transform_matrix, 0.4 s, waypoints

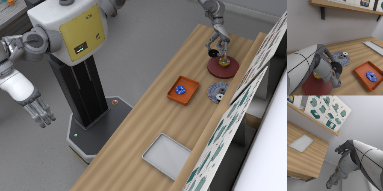R 443 -409 496, 0 0 -100, 100 0 0, 104, tips 9 -10 133, 25 112 135, 7 113 135, -11 113 131. L 535 481 137, -3 -63 -78, -100 0 4, 28, tips 15 -20 123, 17 -79 124, 7 -49 68, -11 -47 61. Base. Camera 1070 -522 1187, -46 41 -78, 73 68 -7
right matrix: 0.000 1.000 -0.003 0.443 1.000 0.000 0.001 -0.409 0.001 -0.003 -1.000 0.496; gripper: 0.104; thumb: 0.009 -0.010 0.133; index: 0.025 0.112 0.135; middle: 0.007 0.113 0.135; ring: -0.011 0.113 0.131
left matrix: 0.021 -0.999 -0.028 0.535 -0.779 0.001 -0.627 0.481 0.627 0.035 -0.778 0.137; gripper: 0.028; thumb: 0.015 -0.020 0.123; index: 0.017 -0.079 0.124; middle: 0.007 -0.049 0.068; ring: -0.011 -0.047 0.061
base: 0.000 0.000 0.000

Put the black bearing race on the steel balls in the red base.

right matrix: 0.000 1.000 -0.003 0.443 1.000 0.000 0.002 -0.409 0.002 -0.003 -1.000 0.496
left matrix: 0.388 -0.882 0.269 0.574 -0.677 -0.470 -0.566 0.533 0.626 0.038 -0.779 0.147; gripper: 0.012; thumb: 0.016 -0.034 0.119; index: 0.019 -0.066 0.119; ring: -0.012 -0.047 0.060
